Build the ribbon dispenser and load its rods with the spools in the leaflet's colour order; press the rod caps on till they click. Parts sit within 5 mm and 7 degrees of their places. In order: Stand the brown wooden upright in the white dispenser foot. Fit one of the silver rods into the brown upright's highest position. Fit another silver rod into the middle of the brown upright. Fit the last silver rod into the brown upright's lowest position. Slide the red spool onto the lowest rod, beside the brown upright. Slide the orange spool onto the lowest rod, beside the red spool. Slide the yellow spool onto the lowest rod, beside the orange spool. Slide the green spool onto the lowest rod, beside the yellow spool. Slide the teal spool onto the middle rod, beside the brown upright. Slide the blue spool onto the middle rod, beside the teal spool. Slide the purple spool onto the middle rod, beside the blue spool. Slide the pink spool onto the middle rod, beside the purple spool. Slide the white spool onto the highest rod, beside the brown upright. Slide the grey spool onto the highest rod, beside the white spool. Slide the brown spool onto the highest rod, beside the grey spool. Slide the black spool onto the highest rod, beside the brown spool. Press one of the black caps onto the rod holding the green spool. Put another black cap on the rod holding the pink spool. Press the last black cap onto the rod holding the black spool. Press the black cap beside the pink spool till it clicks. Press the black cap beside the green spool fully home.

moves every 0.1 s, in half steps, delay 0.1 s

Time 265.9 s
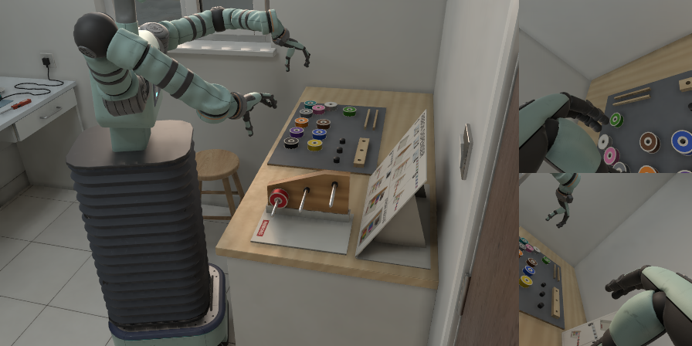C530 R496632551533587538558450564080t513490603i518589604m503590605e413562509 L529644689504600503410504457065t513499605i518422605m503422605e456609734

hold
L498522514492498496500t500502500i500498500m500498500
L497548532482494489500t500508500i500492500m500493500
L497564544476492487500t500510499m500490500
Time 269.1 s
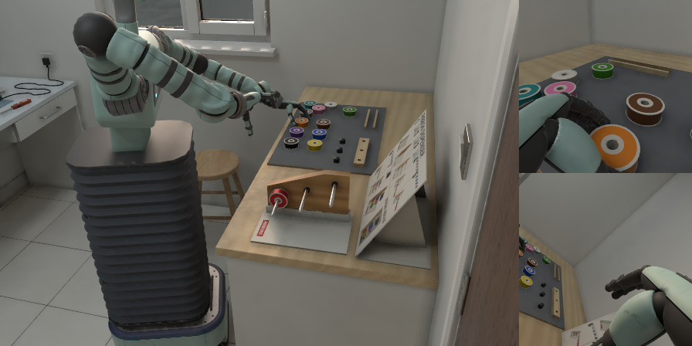C530 R496632551533587537558450564080t513490603i518589604m503590605e413562509 L535710715545572447424500435057t513497604i517427605m504428605e430653740

Lt500495500i500505500m500505500
Lt500499500i501500500m499500500
Lt500494500i500503500m500501500
Lt500488500i500506500m500502500
L498494500t500485499i499509499m500505499
L498472500502500500500m500505499
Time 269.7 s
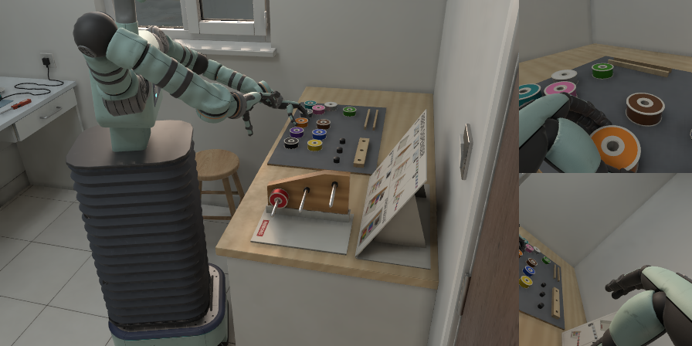C530 R496632551533587537558450564080t513490603i518589604m503590605e413562509 L535710715545572447424500435051t513494604i518431605m503431605e430653740

L498450494502502500500t501486499i500510499m500506499
L495438480508504504500
L493434464516506509500
L492434448522510513500
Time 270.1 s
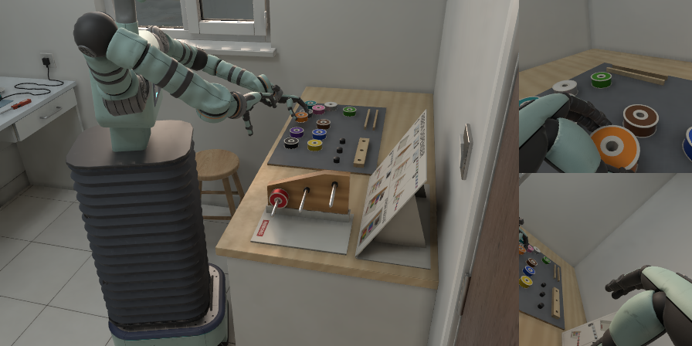C530 R496632551533587537558450564080t513490603i518589604m503590605e413562509 L534702713543575449423501436049t513493604i518431605m503431605e430648743

L492434438526512515500
L492436436527512517500
L492438434527512517500e553458486
L490438434529512517500e557460478
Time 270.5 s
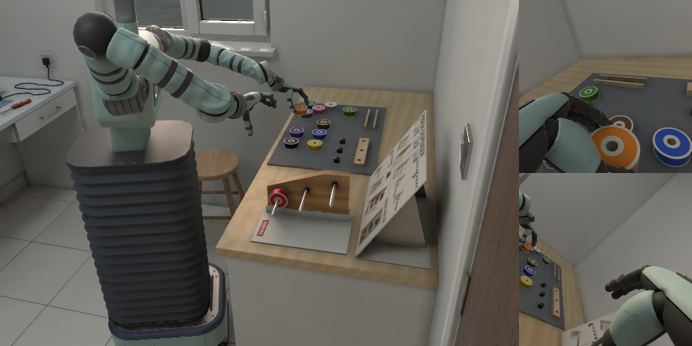C530 R496632551533587537558450564080t513490603i518589604m503590605e413562509 L532689701531587461418504443049t513493605i518432605m503431605e437640743

L490436436529512519500
L490436434527514519500
L492438434527512517500
L492438434529512517500
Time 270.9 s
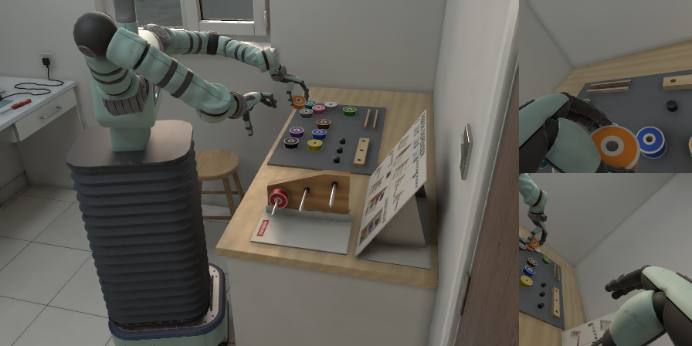C530 R496632551533587537558450564080t513490603i518589604m503590605e413562509 L530676687517596479413504451049t513493605i518432605m503431605e449632738

L490438434529512517500
L490438434527512517500
L492440434527512517500
L492448444524510515500
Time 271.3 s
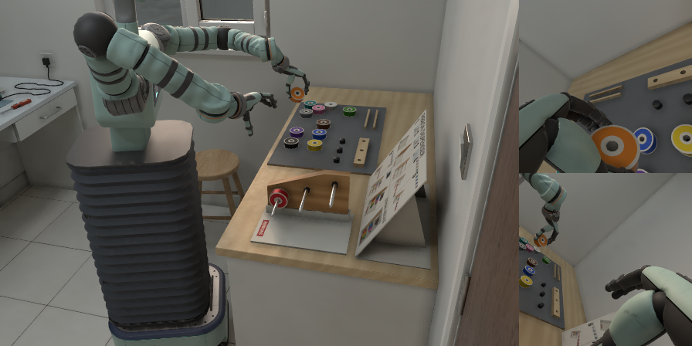C530 R496632551533587537558450564080t513490603i518589604m503590605e413562509 L528663673504600499408503460049t513493605i518432605m503431605e462624726

L493458458518508511500
L495474478510504504500
hold
hold
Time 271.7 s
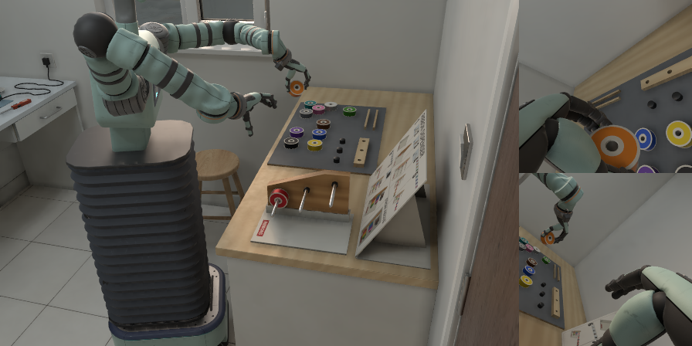C530 R496633551533587538558450564080t513490603i518589604m503590605e413562509 L527655664496599513406501465049t513493605i518432605m503431605e469616716

hold
hold
hold
L498498502
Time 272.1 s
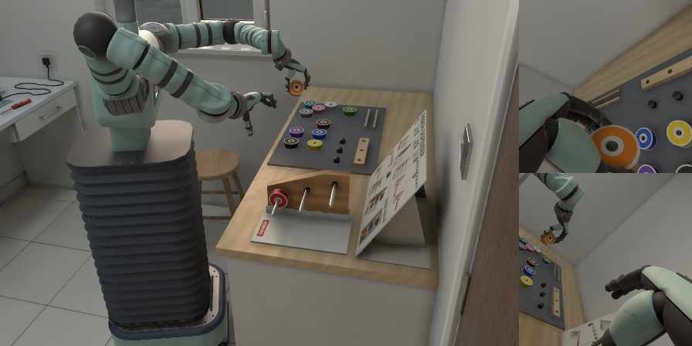C530 R496632551533587537558450564080t513490603i518589604m503590605e413562509 L527655664496599513406501465049t513493605i518432605m503431605e469616716

hold
L498498502
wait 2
B500499499
B500494492
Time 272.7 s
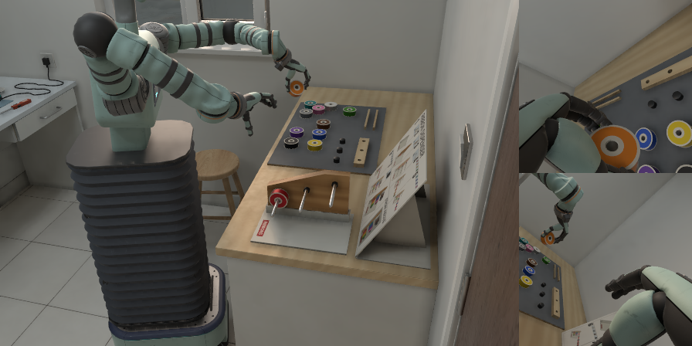C530 R496632551533587537558450564080t513490603i518589604m503590605e413562509 L527655664496599513406501465049t513493605i518432605m503431605e469616716

B500484479
B500472464
B500461451
B500453441
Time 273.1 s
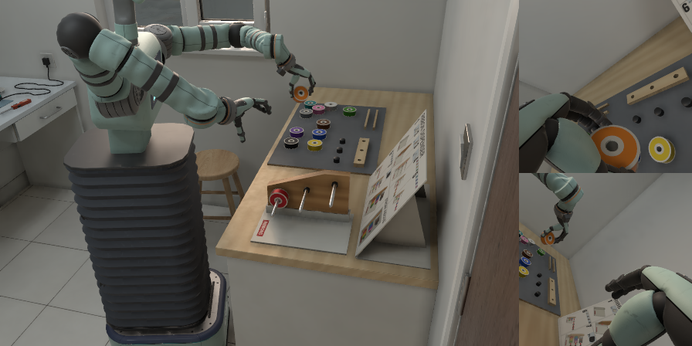C530 R491632536536587534563450560080t513490603i518589604m503590605e406562501 L531655646497599513404501473049t513493605i518432605m503431605e476616704

B499448434
B499445430
B499445430
B498448434
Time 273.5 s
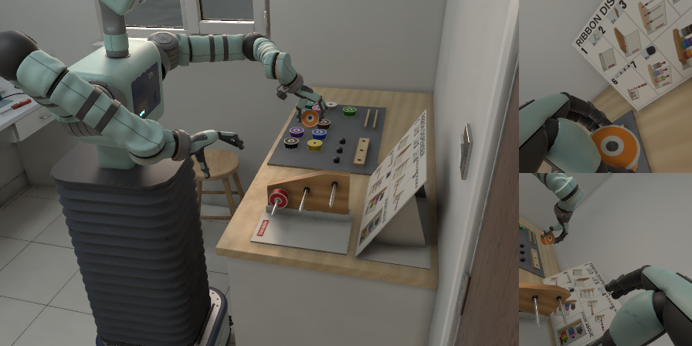C530 R471633492543586527574450545080t513490603i518589604m503590605e382562478 L533655592500599514400501493049t513493605i518432605m503431605e490616664

B498454440
B500461450
B500471463
Lt500485499i498509499m501506499 B500483478
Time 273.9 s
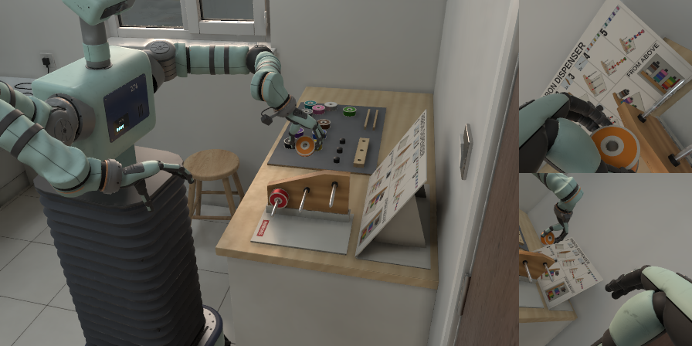C530 R447633461547586519580449532080t513490603i518589604m503590605e356562462 L525655549503599514401501510049t513493605i518432605m503431605e496616625

hold
L504498512498500502500
hold
hold
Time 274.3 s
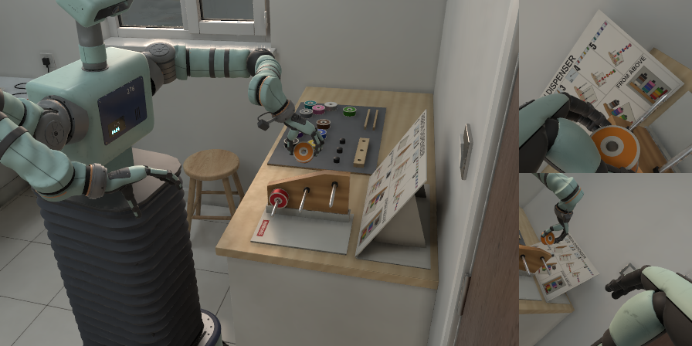C530 R444632458547587518581450530080t513490603i518589604m503590605e351562459 L525655545502599513401500513049t513493605i517432605m504432605e497617617

hold
L494496494
hold
hold
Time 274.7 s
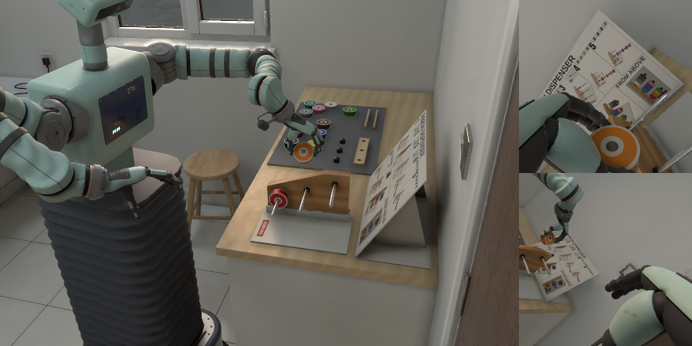C530 R444633457547586518581450530080t513490603i518589604m503590605e351562459 L524655544502599514401500513049t513493605i517432605m504432605e497616616

hold
L486514492510502498500
L469530475522506499500
L459540465528508497500
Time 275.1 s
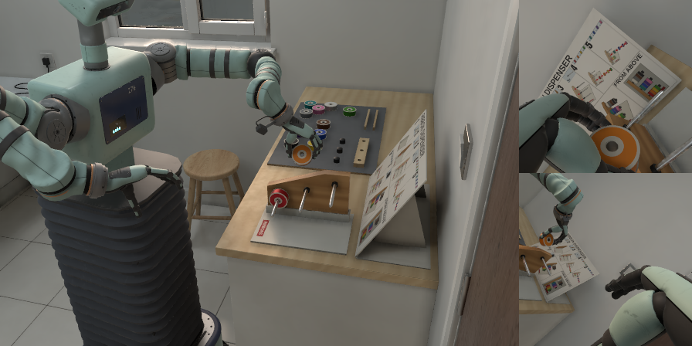C530 R444632458547587518581450530080t513490603i518589604m503590605e351562459 L522658543503598519401500514049t513493605i517432605m504432605e497617614

L455546460532508497500
L453546460534506497500
L453548462534508497500
L453548462534508497500
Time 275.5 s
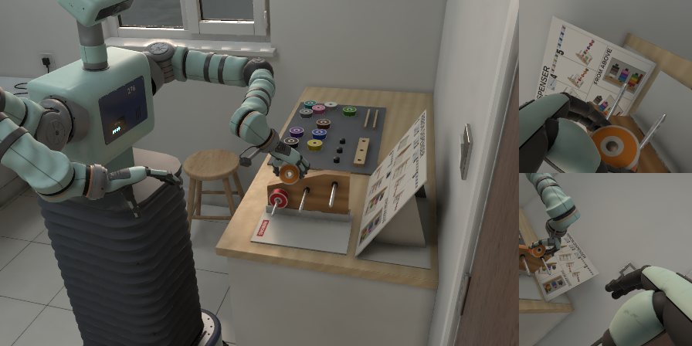C530 R444633458547587518581450530080t513490603i518589604m503590605e351562459 L513668534506590543402497519049t513493605i517432605m504432605e494618597

L453548462534508495500
L453548462532508497500
L455548464532508497500
L459542471528508497500
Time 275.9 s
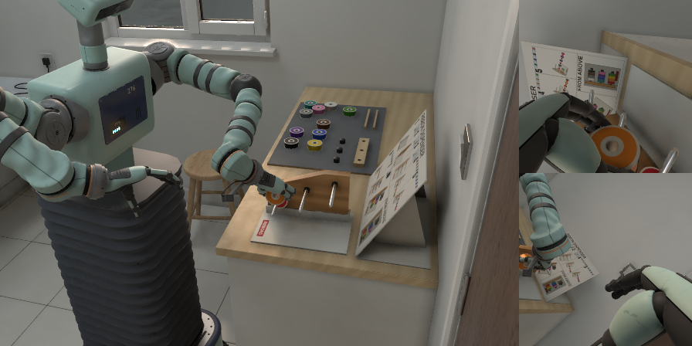C530 R444632458547587518581450530080t513490603i518589604m503590605e351562459 L503679526511576565403493524049t513493605i517432605m504432605e486622577

L469530477520506499500e454520448
L482516489510504498500e471508469
hold
hold
